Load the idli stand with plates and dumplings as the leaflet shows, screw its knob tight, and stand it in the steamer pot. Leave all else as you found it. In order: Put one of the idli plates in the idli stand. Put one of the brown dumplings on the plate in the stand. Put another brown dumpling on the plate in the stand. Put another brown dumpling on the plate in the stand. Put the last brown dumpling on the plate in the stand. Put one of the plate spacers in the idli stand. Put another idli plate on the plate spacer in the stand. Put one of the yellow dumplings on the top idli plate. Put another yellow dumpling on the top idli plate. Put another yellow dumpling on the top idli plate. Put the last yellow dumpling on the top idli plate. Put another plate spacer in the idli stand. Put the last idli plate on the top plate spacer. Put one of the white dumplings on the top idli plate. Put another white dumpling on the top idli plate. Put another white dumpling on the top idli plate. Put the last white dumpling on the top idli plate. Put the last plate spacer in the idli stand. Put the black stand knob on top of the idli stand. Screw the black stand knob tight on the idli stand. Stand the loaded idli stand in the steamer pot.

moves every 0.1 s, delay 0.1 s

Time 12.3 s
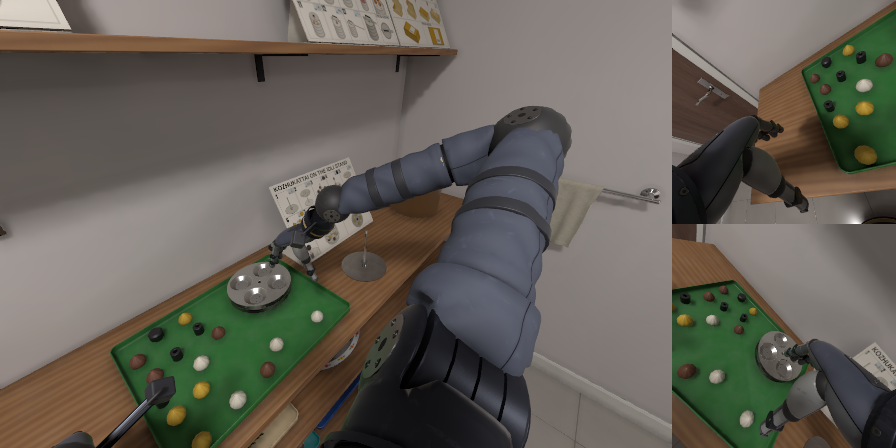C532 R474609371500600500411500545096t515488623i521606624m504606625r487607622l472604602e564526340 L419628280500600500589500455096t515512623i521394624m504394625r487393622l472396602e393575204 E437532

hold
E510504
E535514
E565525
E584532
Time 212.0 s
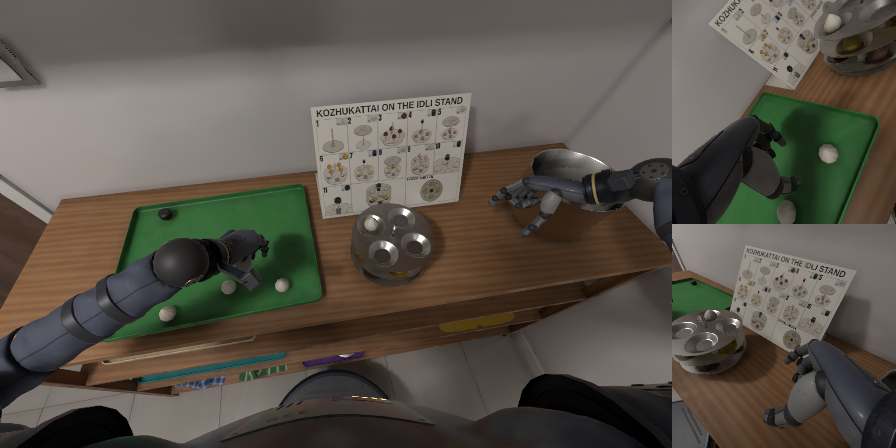C555 R598622340455587478456500590052t515501624i515592626m506544574r491540566l479539560e630585251 L450641316500600500466500406031t515485624i515421625m506456574r490460566l478461559e376596245 E497555

L465511488
L471509490
L477507492
L482505495
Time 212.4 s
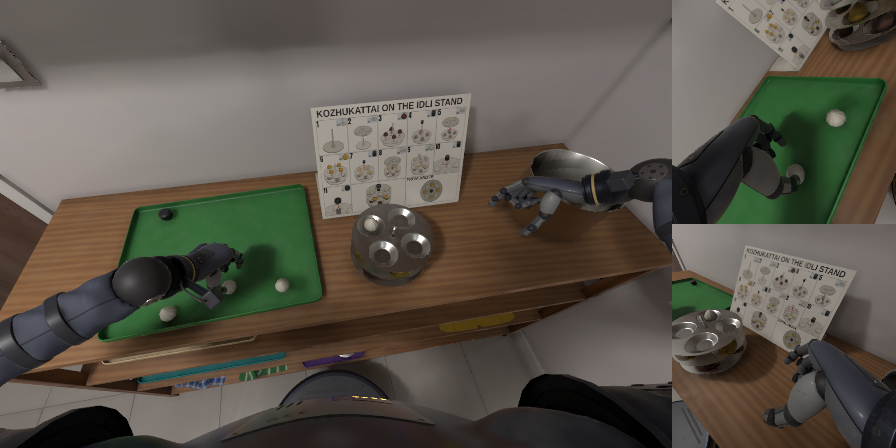C555 R598622340455587478456500590052t515501624i515592626m506544574r491540566l479539560e629585251 L437645311500600500466500406031t515485624i515421625m506456574r490460566l478461559e368584236 E497555

L490503497
hold
hold
hold
L500508501t500495500i500505500
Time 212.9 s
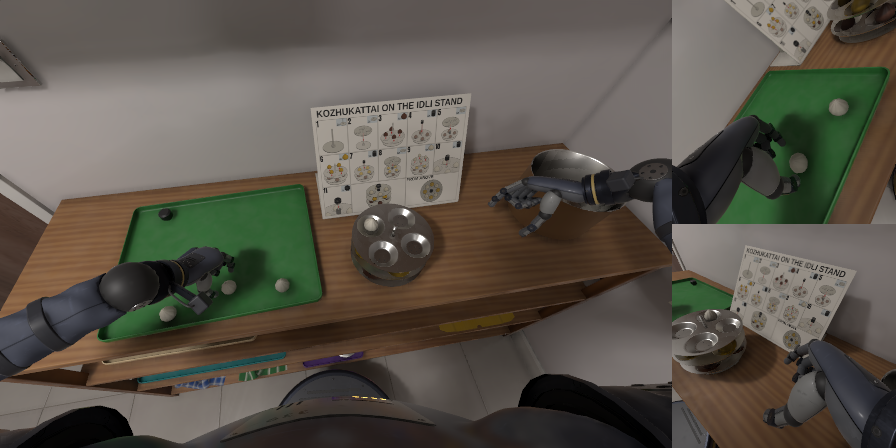C555 R598622339455587478456500590052t515501624i515592626m506544574r491540566l479539560e629585251 L434646310500600500466500406031t515485624i515421625m506456574r490460566l478461559e367581234 E497555

L500516501
L500518501t500495500i500505500
L500517501t500496500i500505500
L500513500t500496500i500505500
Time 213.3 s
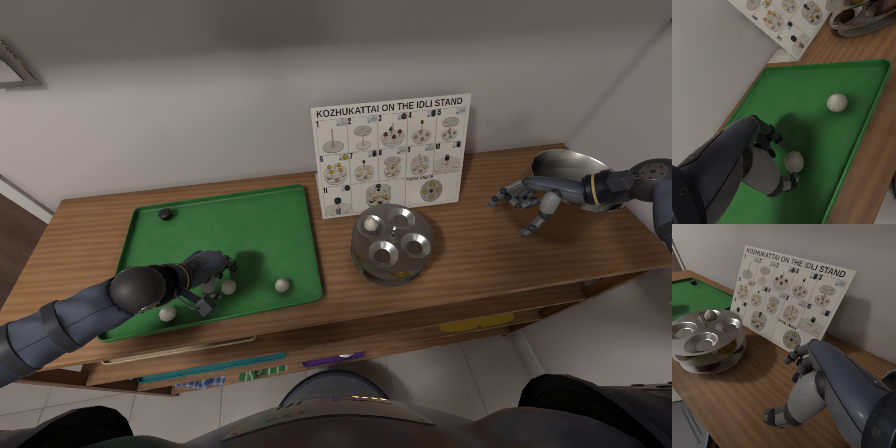C555 R598622339455587478456500590052t515501624i515592626m506544574r491540566l479539560e629585251 L434651311500600500466500406025t515481624i515426625m506456574r490460566l478461559e368584234 E497555

L501508499t500496500i500505500
L500504500t500496500i500505500
Lt500495500i500505500
Lt500497499i500504499
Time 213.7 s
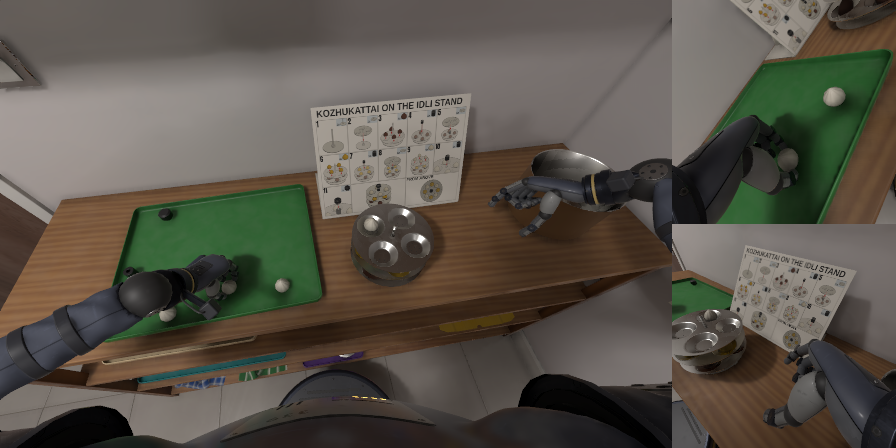C555 R598622340455587478456500590052t515501624i515592626m506544574r491540566l479539560e629585251 L434655311500600500466500406019t515477625i515430626m506456574r490460566l478461559e369587234 E497555

Lt501493498i501507498m501500497r500500497l501500497
hold
Lt501492499i501508499m500500497r500500497
Lt500492499m500500497r500500497l501499498
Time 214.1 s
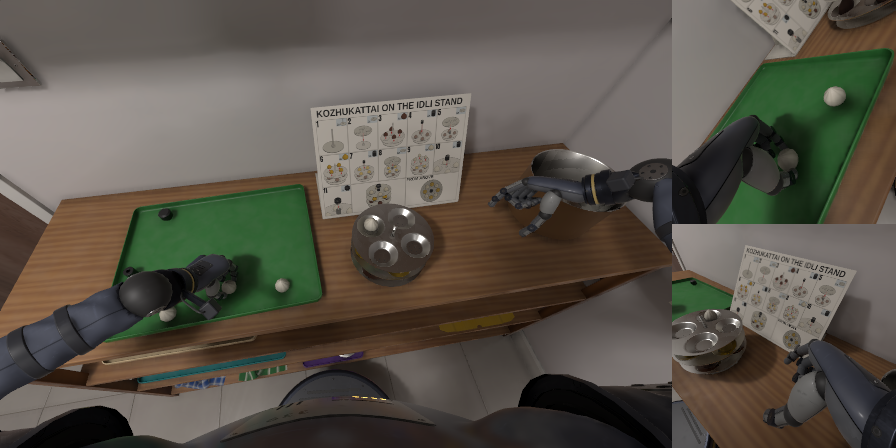C555 R598622339455587478456500590052t515501624i515592626m506544574r491540566l479539560e629585251 L434655311500600500466500406017t515476624i516432625m507456571r490460564l479461557e369587234 E497555

Lm500500497l501499498e496492507
Lm500500497r500500497l500500498e494486512
Lm500500497l500500498e494484513
Le495485513
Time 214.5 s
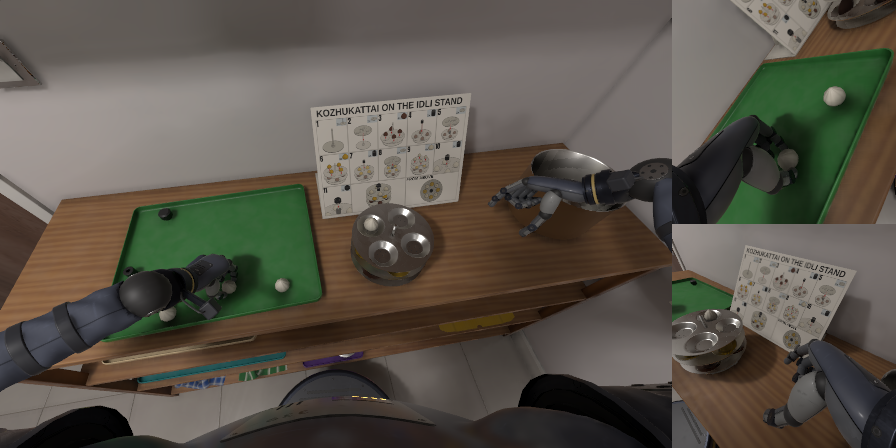C555 R598622340455587478456500590052t515501624i515592626m506544574r491540566l479539560e629585251 L434655311500600500466500406015t515475624i516433626m507456567r490460560l479460554e367582238 E497555

Lm500499498r500499498l500499498e496487512
Le496487511
Le497488511
Li500506498r500498499e498488511
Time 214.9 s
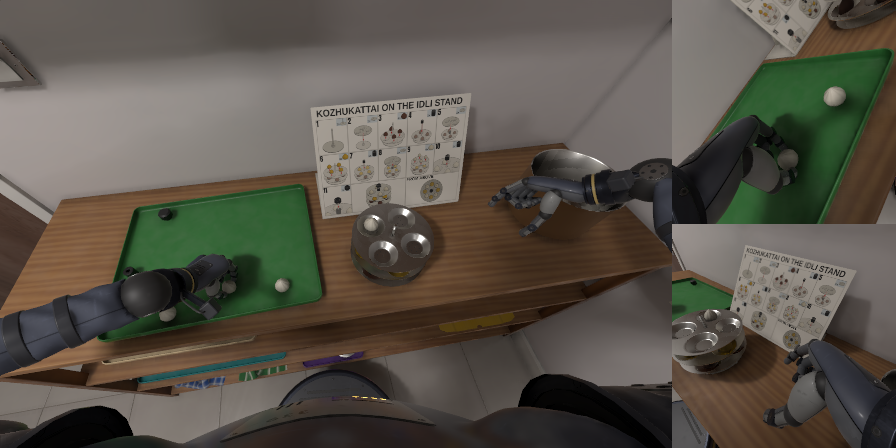C555 R598622340455587478456500590052t515501624i515592626m506544574r491540566l479539560e629585251 L434655311500600500466500406015t515474624i516433626m507455565r490459558l478459552e366576243 E497555

Le498489510
Le499490510
Le499490510
Le500489512
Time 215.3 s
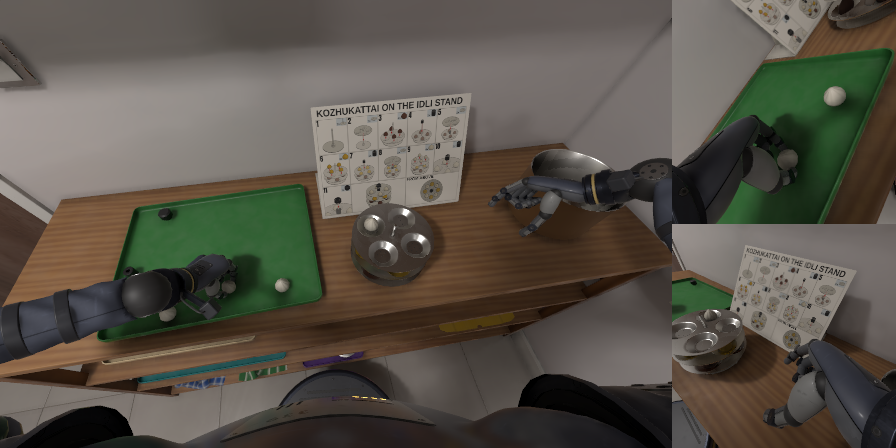C555 R598622339455587478456500590052t515501624i515592626m506544574r491540566l479539560e629585251 L434655311500600500466500406015t515474624i515434625m507455565r490458557l478459552e365571248 E497555

Le499489510
Le500490510
Le500489511
Le501489512
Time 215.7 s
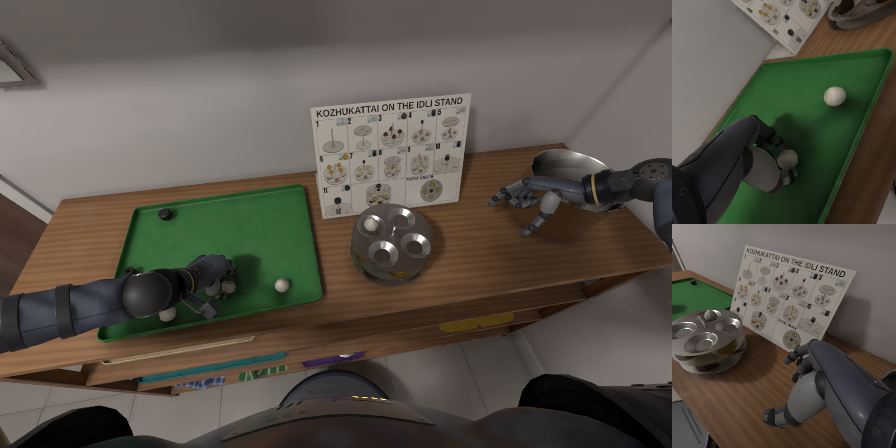C555 R598622339455587478456500590052t515501624i515592626m506544574r491540566l479539560e629585251 L434655311500600500466500406014t515474624i515434625m507455565r490458557l478459552e365568251 E497555

L501497500e501490510
L505489500500499500500e500491506
L512482501500498500500
L524478502500495500500
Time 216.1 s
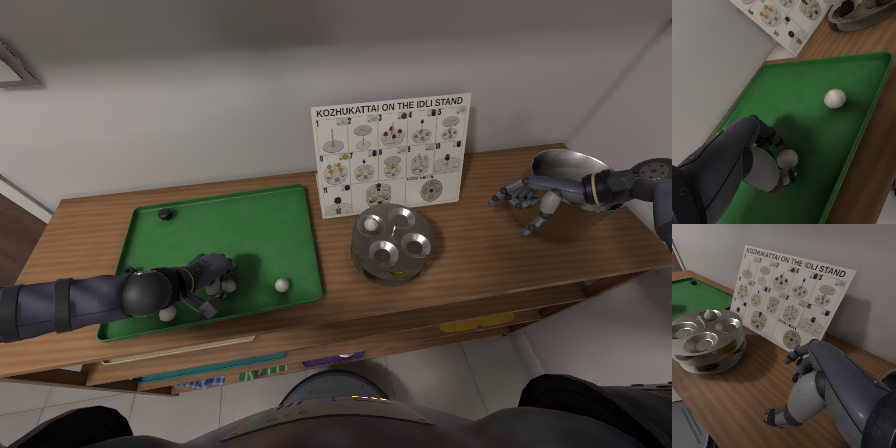C555 R598622339455587478456500590052t515501624i515592626m506544574r491540566l479539560e630585251 L436652311500600500467500406014t515474624i515434625m507455565r490458557l478459552e365563256 E497555

L536477503500493500500
L543477505500491500500e520511541
L547478505500490500500e528513549
L548478505500489500500e535515551
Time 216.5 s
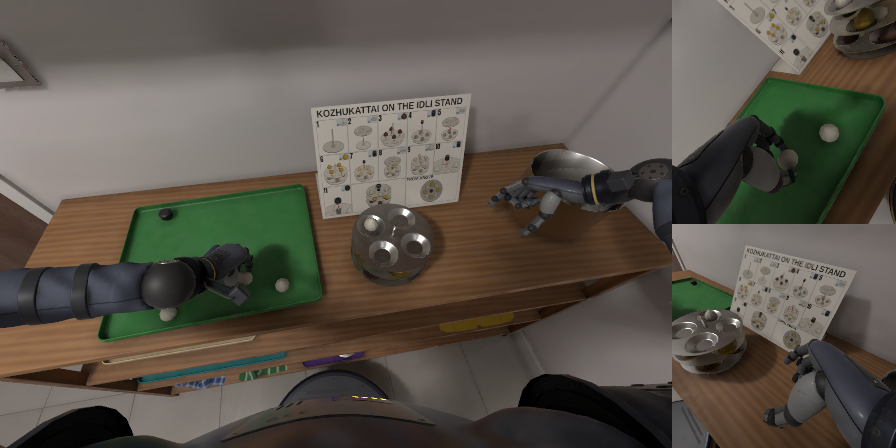C555 R598622340455587478456500590052t515501624i515592626m506544574r491540566l479539560e630585251 L452642313500600500478500402014t515474624i515434625m507455565r490458557l478459552e374567272 E497555

L548479504500489500500e544514552
L548481504500488501500
L549482505500488501500
L550483505500488500500e560507543
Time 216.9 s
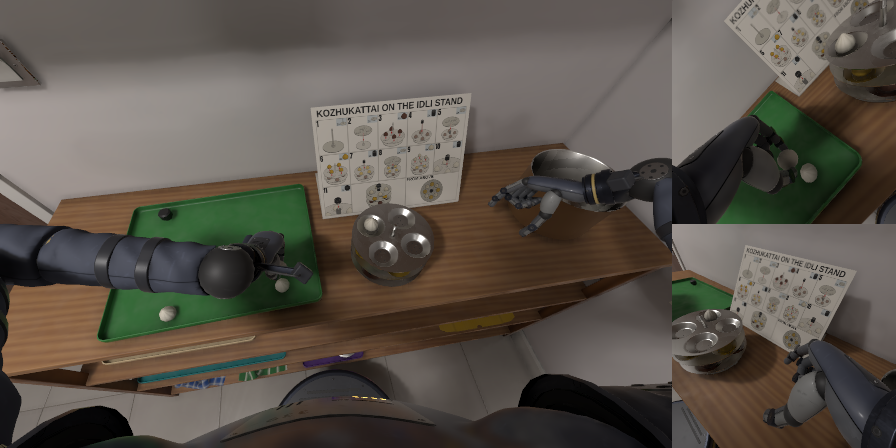C555 R598622340455587478456500590052t515501624i515592626m506544574r491540566l479539560e630585251 L471634315500600500494500400014t515474624i515434625m507455565r490458557l478459552e389572289 E497555

L549483505500488500500e563502537
L549484505500488500500e564505528
L550486505500488500500e564508520
L551488505500489500500e564501516
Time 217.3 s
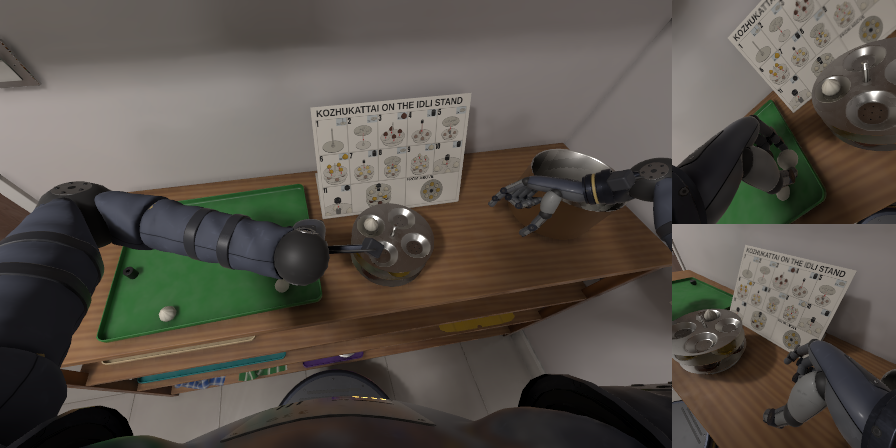C555 R598622339455587478456500590052t515501624i515592626m506544574r491540566l479539560e629585251 L492627317500600500512500401014t515474624i515434625m507455565r490458557l478459552e415575305 E497555

L550491505500490500500e562496511
L548495505500491500500e557499505
L543500504500492500500e549504499
L533508503501494500500e537506496
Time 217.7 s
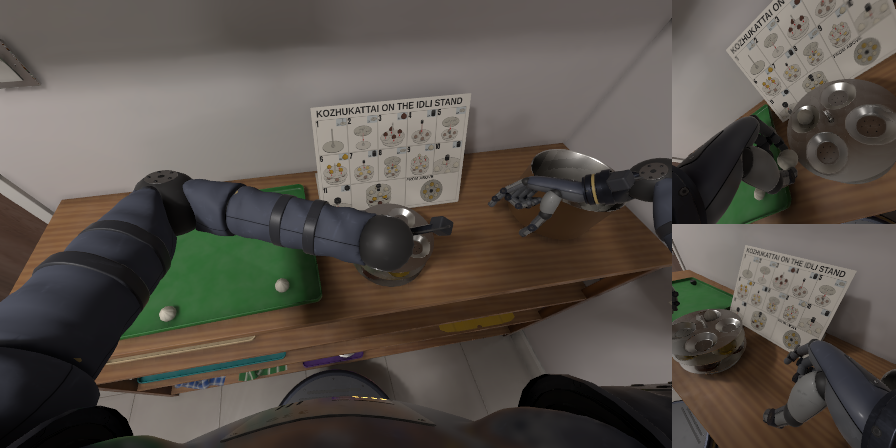C555 R598622339455587478456500590052t515501624i515592626m506544574r491540566l479539560e629584251 L517623319500600500530500404014t515474624i515434625m507455565r490458557l478459552e448576310 E497555

L523513502501496500500
L512515501
L504513501500500499500
L500508501
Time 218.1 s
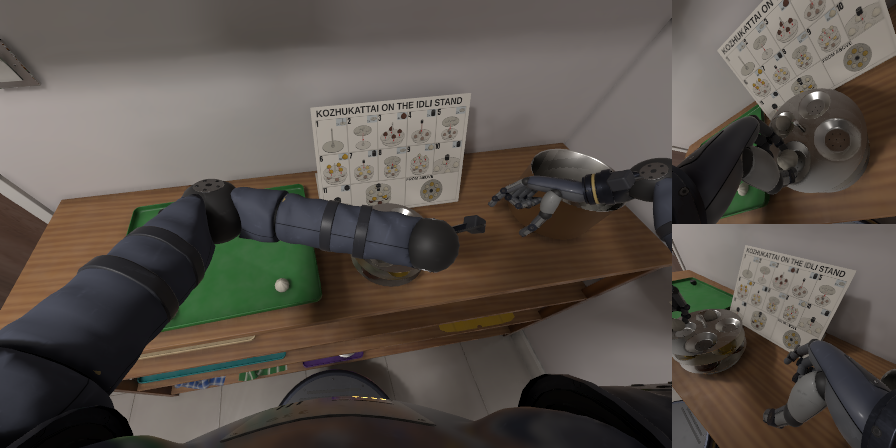C555 R598622340455587478456500590052t515501624i515592626m506544574r491540566l479539560e629585251 L526628320499600500535500406014t515474624i515434625m507455565r490458557l478459552e455579308 E497555

hold
hold
hold
L500498499t500496499i501504499
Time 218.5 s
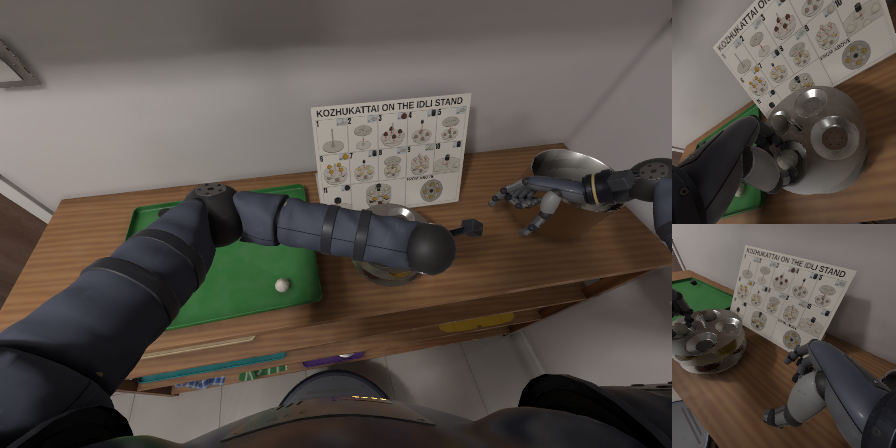C555 R598622339455587478456500590052t515501624i515592626m506544574r491540566l479539560e629585251 L526630320500600500534500406014t515474624i515434625m507455565r490458557l478459552e455580308 E497555

L500497500t500499500i500501500
L500495500t500501500i500499500
L499492500t500502500i500498500
L499487500t500504500i500497500
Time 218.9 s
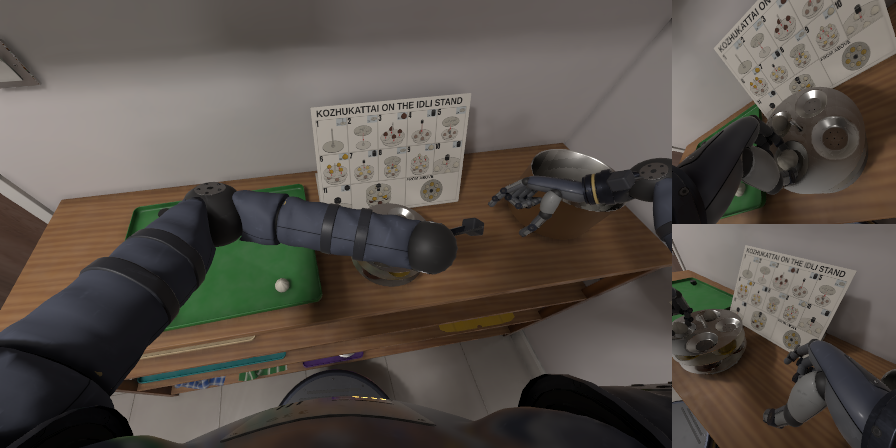C555 R598622339455587478456500590052t515501624i515592626m506544574r491540566l479539560e629585251 L526628320500600500534500406016t515475624i515432625m507455565r490458557l478459552e455579308 E497555

L497483500t500505500i500495500m500500501r500500501l500500501
L485484498500501500500t500508500i500491500m500501505r500501504l500501504
L470489495500502500500i500492500m500501507l500501503e471491506
L458500494500503500500r500500504e460481508
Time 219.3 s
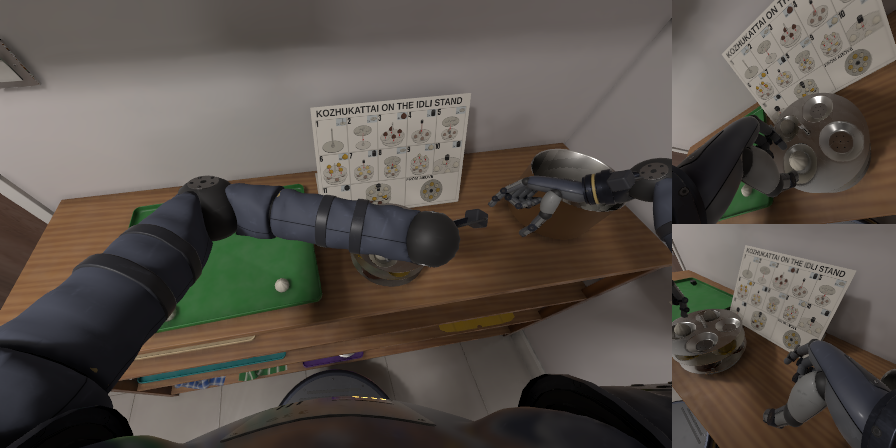C555 R598622339455587478456500590052t515501624i515592626m506544574r491540566l479539560e629585251 L521622320500600500533500406027t515482624i515425625m507456568r490458560l478460555e448576310 E497555

L452510494500504500500t500502500m500500504r500500503l500500502e454475507
L451517494500504500500i500499500e451484501
L452521493499504500500m500500502r500500502e451499493
L453523493499504500500l500500502e450502489
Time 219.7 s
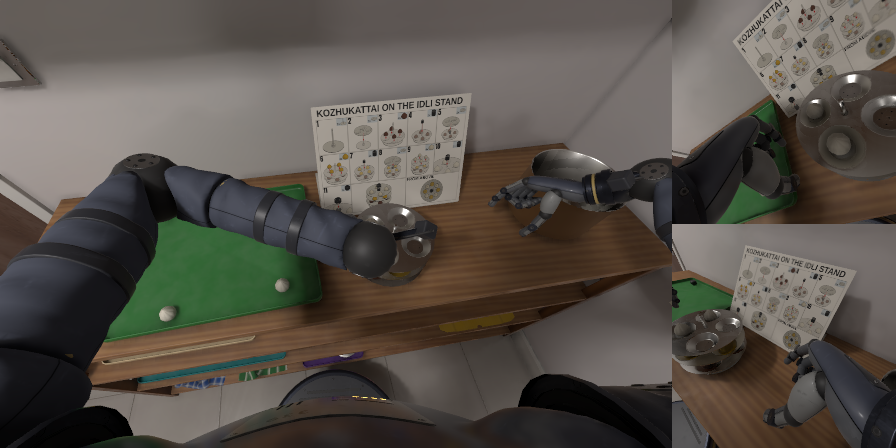C555 R598622339455587478456500590052t515501624i515592626m506544574r491540566l479539560e630585251 L504626317500600501528501404031t515485624i515422625m507456573r490458563l478460557e433569311 E497555

L454525494500504501500r500501501
L456525494500504501500r500501501
L458524494500504500500l501500501
L463522495500503500500r500501501
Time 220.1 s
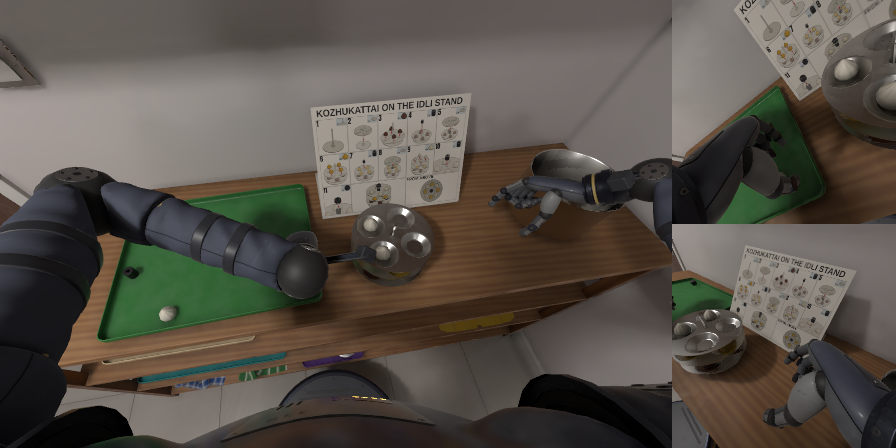C555 R598622339455587478456500590052t515501624i515592626m506544574r491540566l479539560e630585251 L481638314500600500522500402031t515485624i515421625m507456574r490459565l478460559e407571302 E497555

L469518495500503500500
L476514496l500501501
L482510497500501500500
L490505499
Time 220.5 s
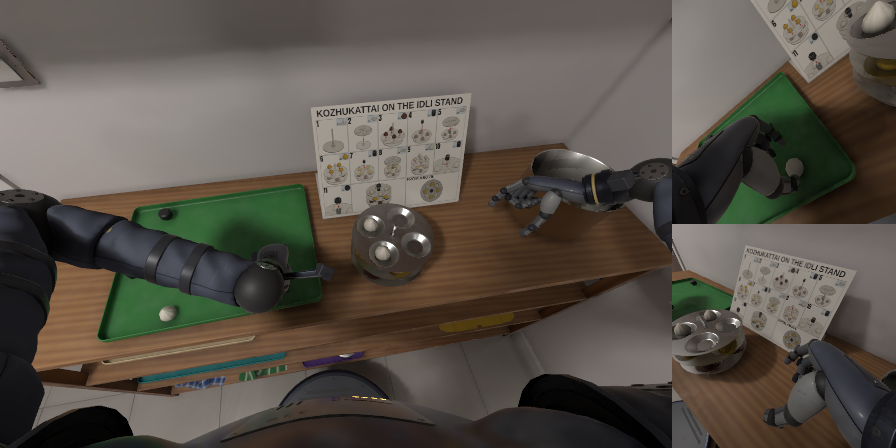C555 R598622340455587478456500590052t515501624i515592626m506544574r491540566l479539560e630585251 L468645312500600500518500402031t515485624i515421625m507456574r490460566l479461560e395572295 E497555

hold
hold
hold
L501508500t500495500i500505500
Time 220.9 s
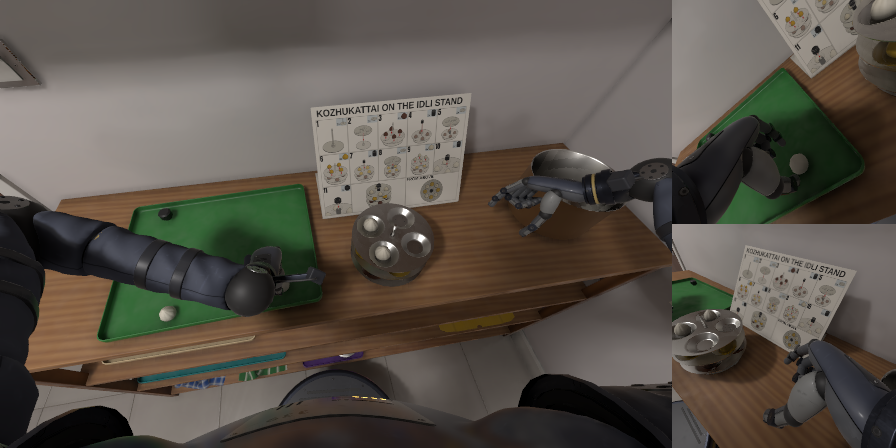C555 R598622339455587478456500590052t515501624i515592626m506544574r491540566l479539560e629585251 L466646312500600500518500402031t515485624i515421625m507456574r490460566l478461560e394572295 E497555

L501515499
L500518499t500495500i500505500
L500517500t500496500i500504500
L500513500t500496500i500504500
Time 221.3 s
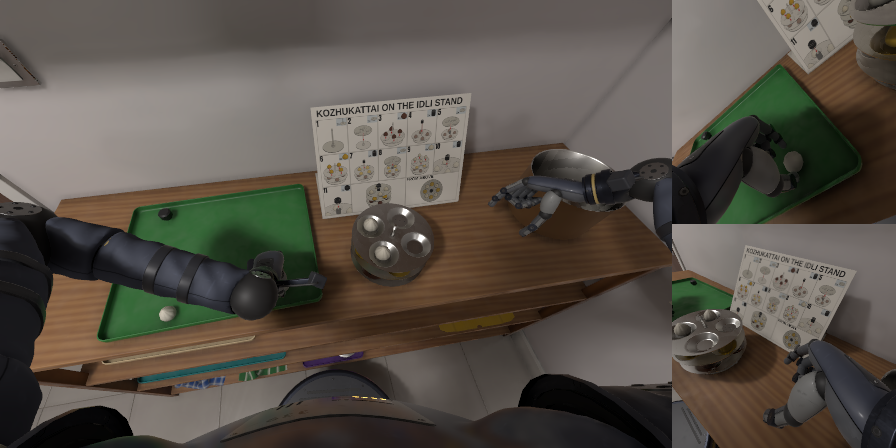C555 R598622339455587478456500590052t515501624i515592626m506544574r491540566l479539560e629585251 L467651312500600500518500402024t515481624i515426625m507456574r490460566l479461560e396575294 E497555

L500508499t500496500i500504500
L500504499t500496500i500504500
Lt500495500i500499500
Lt500497499i500503499l500500499
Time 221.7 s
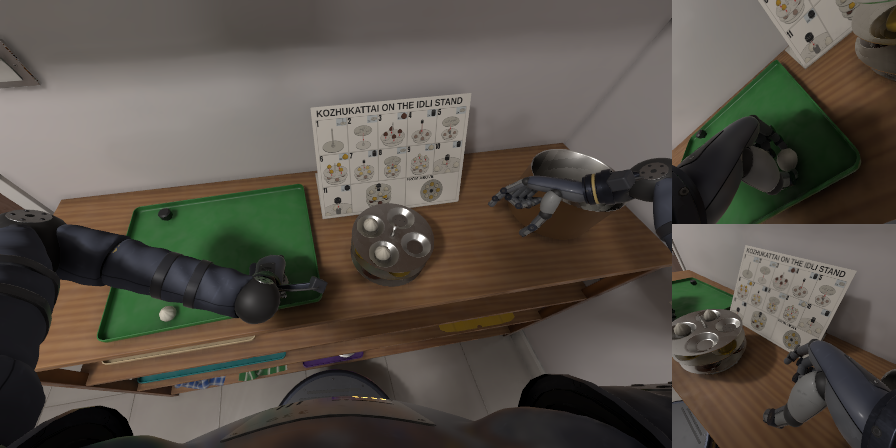C555 R598622339455587478456500590052t515501624i515592626m506544574r491540566l479539560e629585251 L467655312500600501518501402018t515477625i515430625m507456574r490460566l479461560e396578294 E497555

Lt501494498i501508498m500500497r500500497l501500497
hold
Li501507499m500500497r500500497l501499497
L500498501t500494499m500500497r500500497l501500497
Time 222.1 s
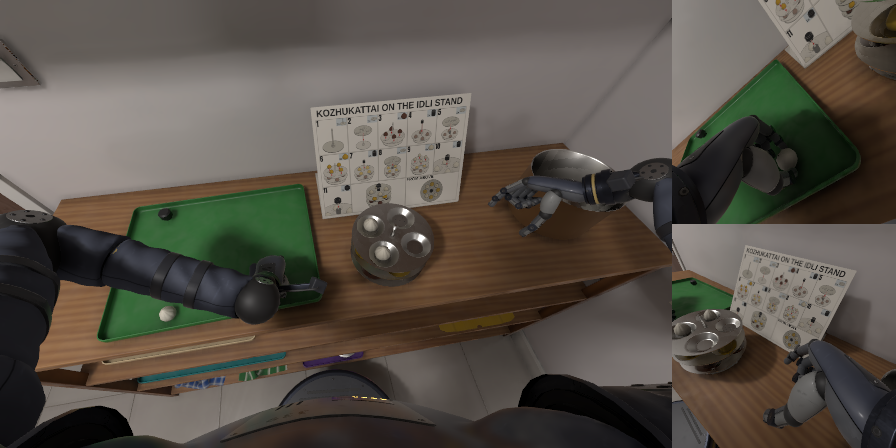C555 R598622339455587478456500590052t515501624i515592626m506544574r491540566l479539560e629585251 L467655312500600500518500402016t515475624i515431625m507456572r490460564l479461558e396578293 E497555

L503490502m500500497r500500497l500500498e502492505
L507482504m500500497r500500497l500500498
L516476511499501500500
L524473517499502500500t500494499m500500497r499499498l500499498
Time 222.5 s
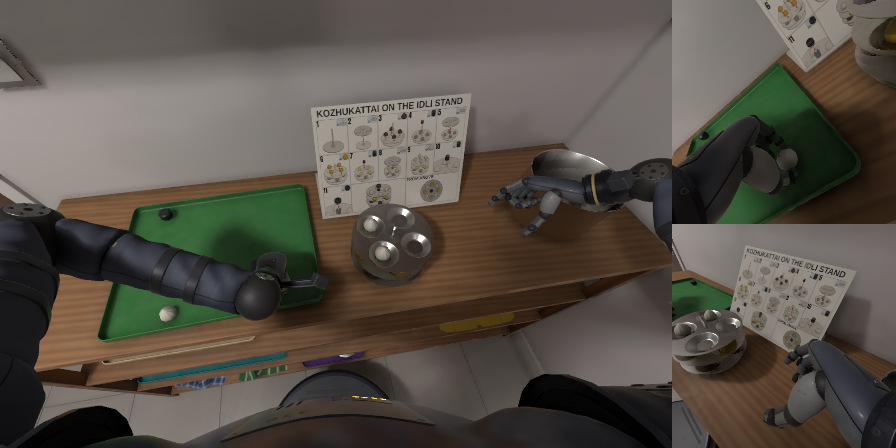C555 R598622340455587478456500590052t515501624i515592626m506544574r491540566l479539560e630585251 L468652313500600501518501402015t515475624i516432625m507456568r491460560l479461555e397575295 E497555

L529472523500502500500e523485519
L533472526500503500500e525483520
L534472527500503500500i500506499m500499499r500498499l500499499e527485518
L534473526500503500500e528486516
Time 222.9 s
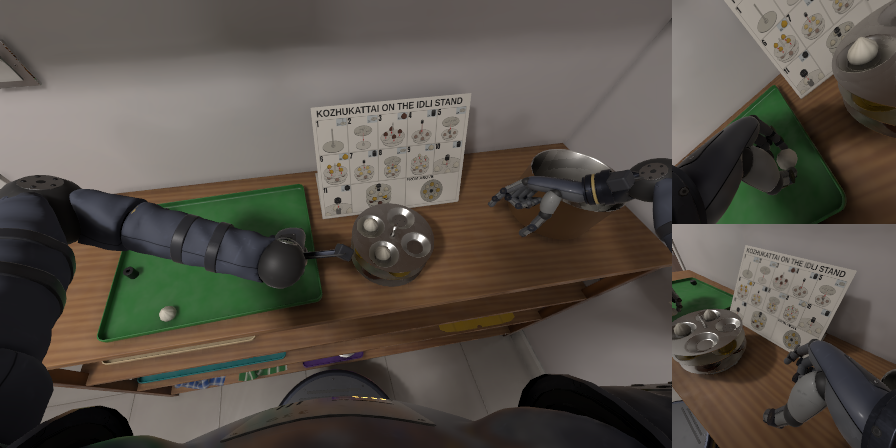C555 R598622339455587478456500590052t515501624i515592626m506544574r491540566l479539560e629585251 L481639322500600500514500401015t515474624i516432625m507456565r490460558l478460553e406569303 E497555

L535474526500503500500e529488514
L536475526501503500500e531487513
L538477526501503500500e532487512
L539478525500503500500e534490510
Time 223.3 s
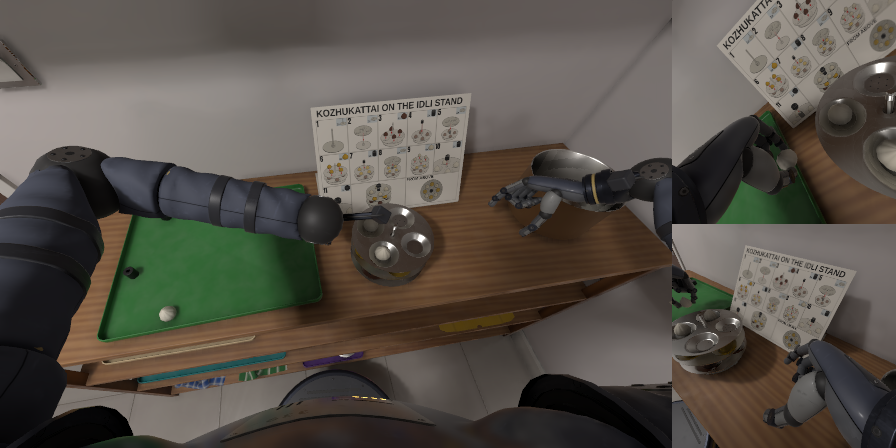C555 R598622339455587478456500590052t515501624i515592626m506544574r491540566l479539560e630585251 L496628334500600500510500400015t515474624i515433625m507455565r490458558l478459552e419563310 E497555

L540481523500503500500e535491508
L542484522501503499500e537493506
L545489518501503499500e542496504
L546495514501503500500e544505501
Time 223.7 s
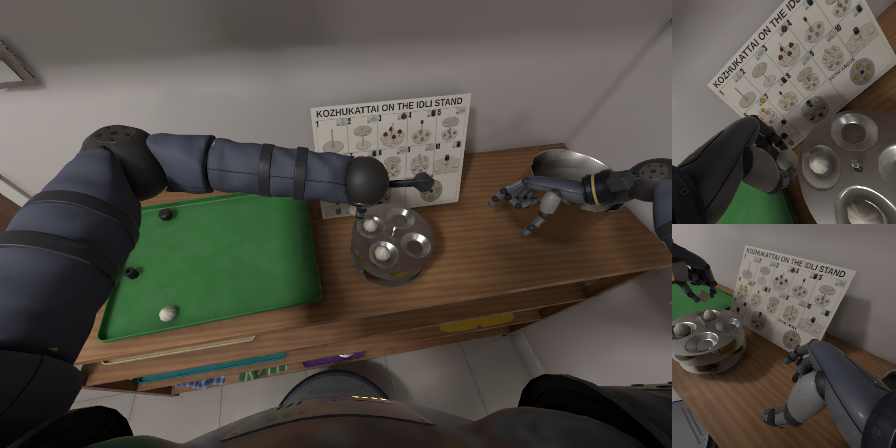C555 R598622339455587478456500590052t515501624i515592626m506544574r491540566l479539560e629585251 L517619346500600500505500400015t515474624i515433625m507455565r490458558l478459552e440559314 E497555

L544504506501503500500e540521496
L539513498500502499500e535530492
L528519493500501499500e526524492
L517521492501501500500e517523492
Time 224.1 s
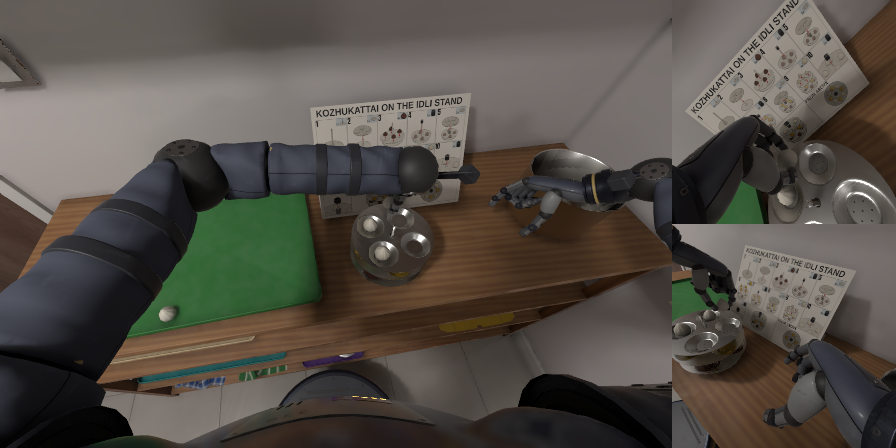C555 R598622339455587478456500590052t515501624i515592626m506544574r491540566l479539560e629585251 L534621348500600499501499400015t515474624i515433625m507455565r490458558l478459552e453566312 E497555

L509519494e510524492
L504516497e504518494
L501509499
L500503499
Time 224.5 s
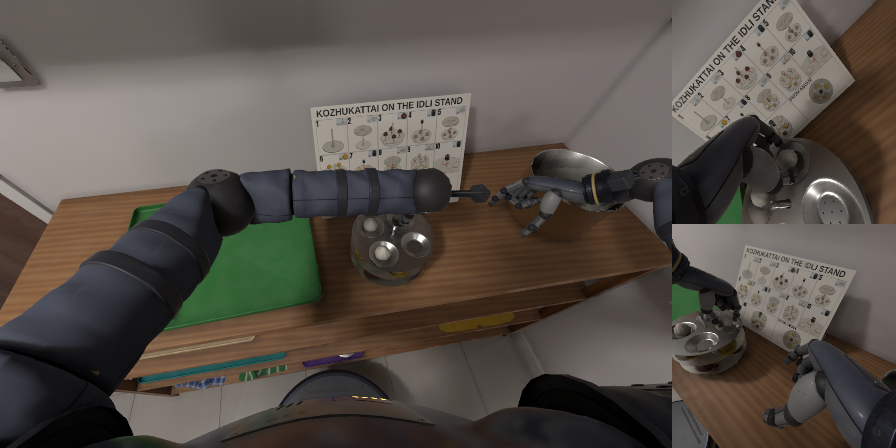C555 R598622339455587478456500590052t515501624i515592626m506544574r491540566l479539560e629585251 L539629345500600500500500400015t515474624i515433625m507455565r490458558l478459552e459575309 E497555

hold
hold
L499498500t500495499i501504499
L499497500t500498500i500502500
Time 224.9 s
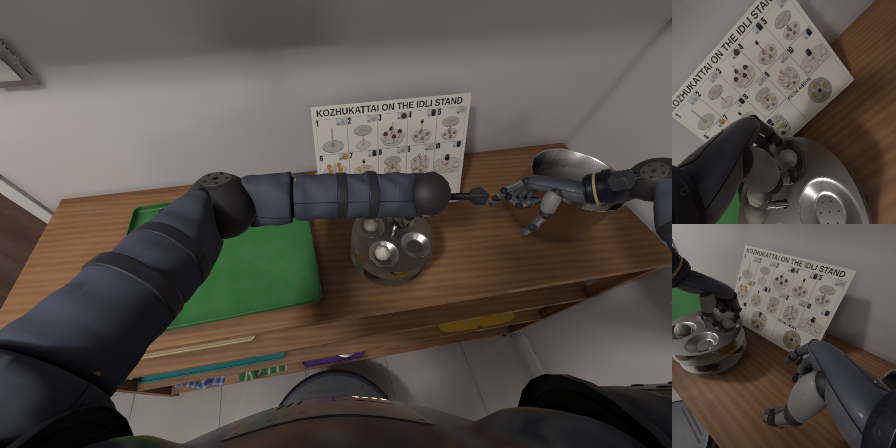C555 R598622340455587478456500590052t515501624i515592626m506544574r491540566l479539560e629585251 L539629345500600500500500400015t515474624i515433625m507455565r490458558l478459552e459575309 E497555

L500495500t500501500i500499500
L500492500t500502500i500498500
L500487499t500504500i500497500
L498483500t500504500i500496500
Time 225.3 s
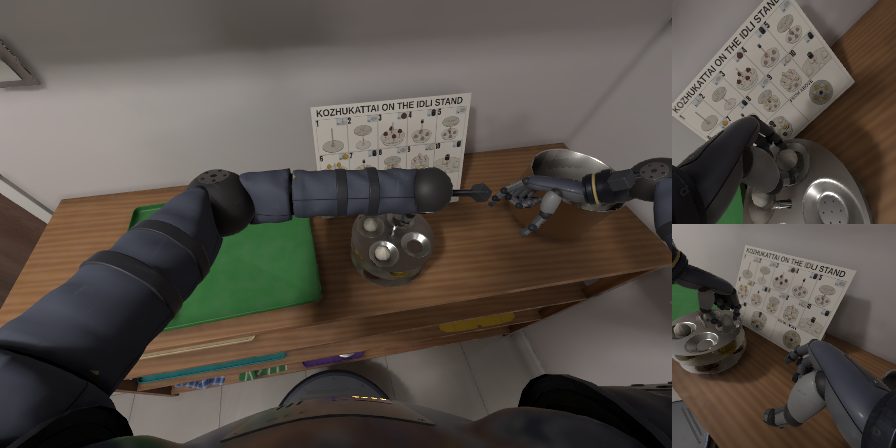C555 R598622339455587478456500590052t515501624i515592626m506544574r491540566l479539560e629585251 L539626345500600500500500400018t515476624i515430625m507455565r490458558l478459552e458573309 E497555

L490479503500502500500t500508500i500492500m500501504r500502503l500501503
L480477505500504500500i500493500m500501507r500503504
L470476505500506500500t500505500i500495500m500501507r500501506
L462475504500507500500m500500505l500500502e457485506
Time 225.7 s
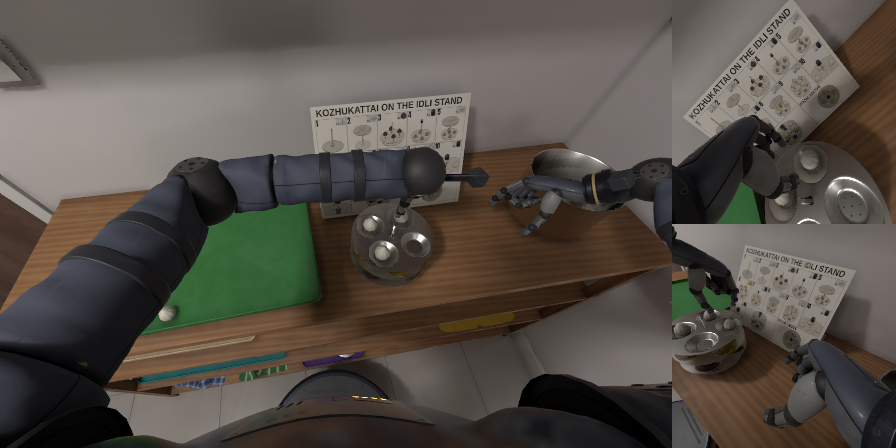C555 R598622339455587478456500590052t515501624i515592626m506544574r491540566l479539560e629585251 L533617347500600500496500400029t515483624i515423625m507456570r490460561l478460555e453570311 E497555

L455480499499508500500i500499500r500499503e448488502
L451487493499509500500r500500502l500500502e443492497
L449495488500510500500r500500502
L449500486500510500500l500500502
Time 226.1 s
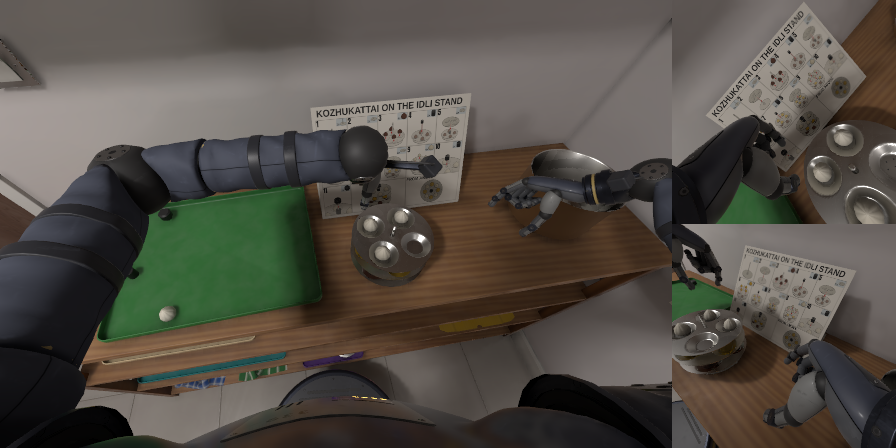C555 R598622339455587478456500590052t515501624i515592626m506544574r491540566l479539560e629585251 L513610345500600501483501401031t515485624i515422625m507456574r490460565l478460557e431566312 E497555

L450504484499510500500m499500501
L451507482499511500500l501501502
L451509481499511500500e444498470
L452511481500511501500e446496466
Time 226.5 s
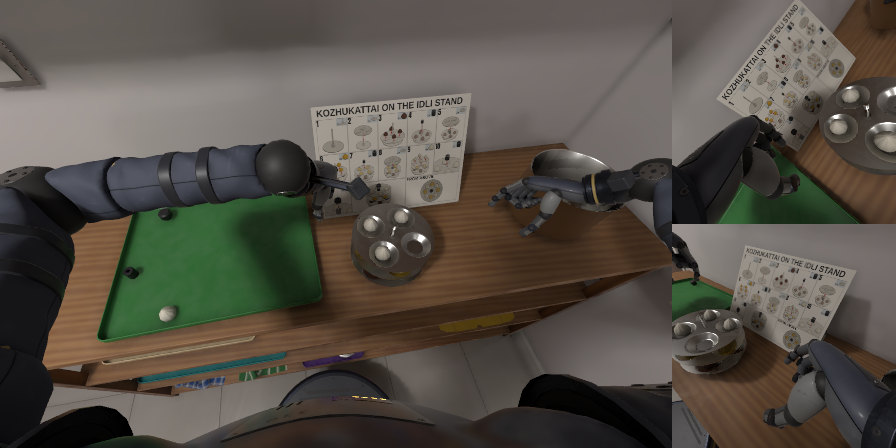C555 R598622339455587478456500590052t515501624i515592626m506544574r491540566l479539560e629585251 L488613337500600500465500406031t515485624i515422625m506456574r490460566l479461559e399566299 E497555

L453513480500511501500e451497462
L454515479499511500500
L454515479499512500500
L456516479499511500500
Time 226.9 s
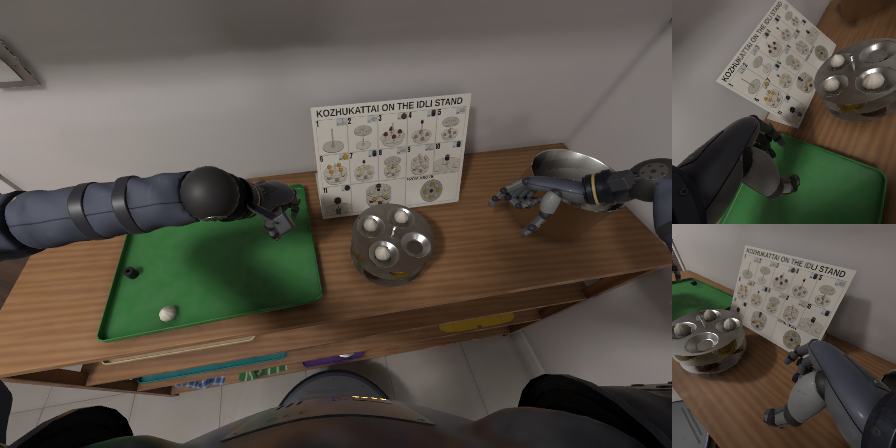C555 R598622339455587478456500590052t515501624i515592626m506544574r491540566l479539560e629585251 L470618329500600500451500413031t515485624i515422625m506456574r490460566l479461559e383566286 E497555

L465513482500509500500
L474510487500507500500
L478509489499506500500
L480508491499505500500
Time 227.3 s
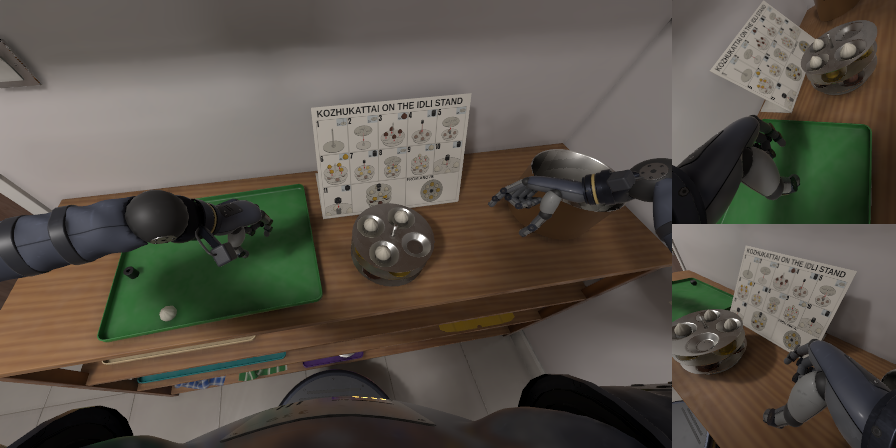C555 R598622340455587478456500590052t515501624i515592626m506544574r491540566l479539560e630585251 L456623322500600500440500420031t515485624i515422625m506456574r490460566l479461559e370563268 E497555

L487505494
L495502498
L500500500500500500500
L501500501
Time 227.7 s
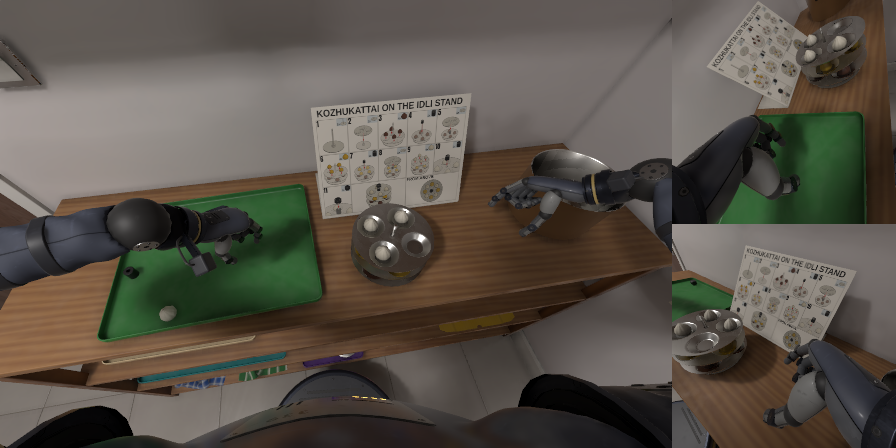C555 R598622340455587478456500590052t515501624i515592626m506544574r491540566l479539560e630585251 L451625319500600500437500422031t515485624i515422625m506456574r490460566l479461559e367562261 E497555

hold
Le500506498
Le501515495
Le501518493
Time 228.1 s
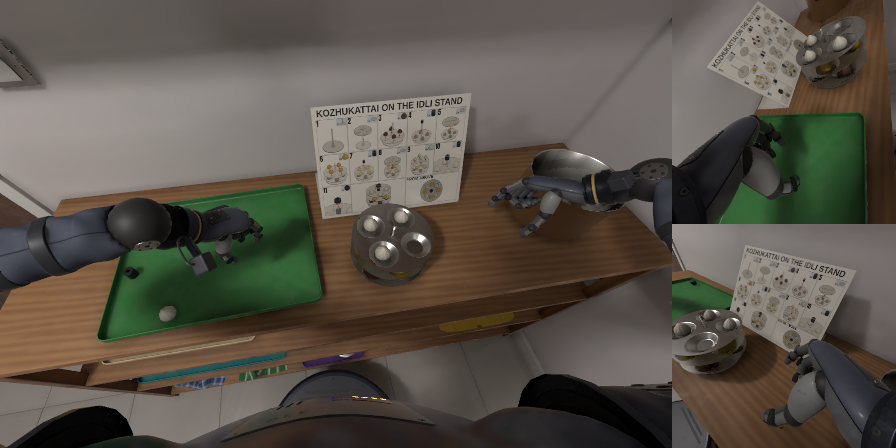C555 R598622339455587478456500590052t515501624i515592626m506544574r491540566l479539560e629585251 L451625319500600500437500422031t515485624i515422625m506456574r490460566l479461559e367563261 E497555

Le502519493
Le503520493
Le503520493
Le504521493
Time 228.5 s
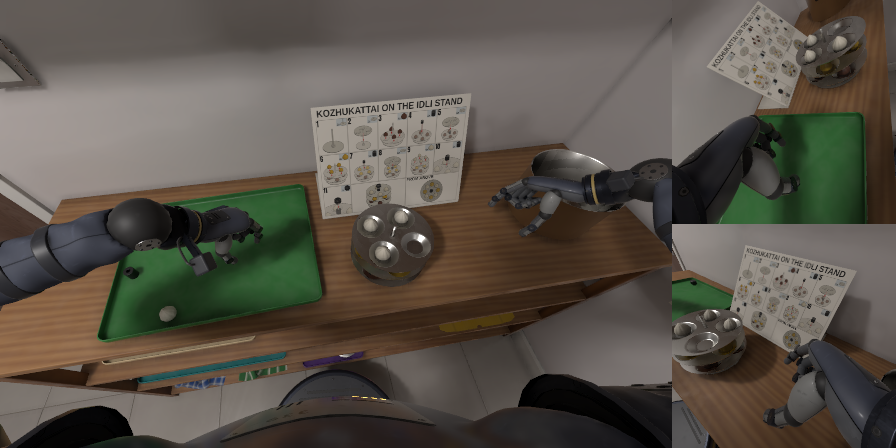C555 R598622339455587478456500590052t515501624i515592626m506544574r491540566l479539560e629585251 L451625319500600500437500422031t515485624i515422625m506456574r490460566l479461559e368574257 E497555

Le506523493
Le507524492
Le509525492
Le511527492
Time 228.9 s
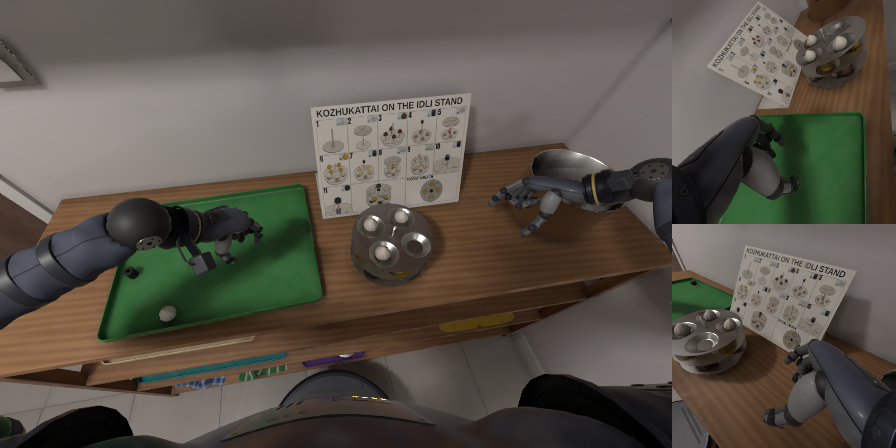C555 R598622339455587478456500590052t515501624i515592626m506544574r491540566l479539560e630585251 L451625319500600500437500422031t515485624i515422625m506456574r490460566l479461559e371584253 E497555

Le513529492
Le516531492
Le519533491
Le523533491
